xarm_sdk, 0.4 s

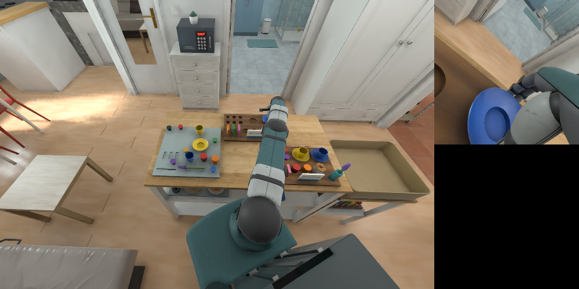R 630 -534 843, -11 -5 -99, 81 -58 -6, 92, tips 15 -8 124, 21 99 124, 4 99 125. Base. Head -24 53. Camera 8 143 1644, 55 -24 -80, -40 -91 0
arm.set_servo_cartesian([630.0, -534.5, 842.8, -176.6, 5.7, 54.8])
arm.set_gripper_position(818)
arm.move_thumb(15.2, -8.1, 124.3)
arm.move_index(21.0, 99.0, 124.3)
arm.move_middle(4.0, 99.5, 125.1)
base.move(0.0, 0.0, 0.0)
head.move(-23.8, 52.7)

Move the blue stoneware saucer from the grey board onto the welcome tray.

arm.set_servo_cartesian([630.0, -534.6, 835.4, -176.6, 5.9, 54.7])
arm.set_gripper_position(687)
arm.move_thumb(15.2, 1.9, 126.2)
arm.move_index(21.1, 90.3, 126.1)
arm.move_middle(4.0, 98.4, 126.1)
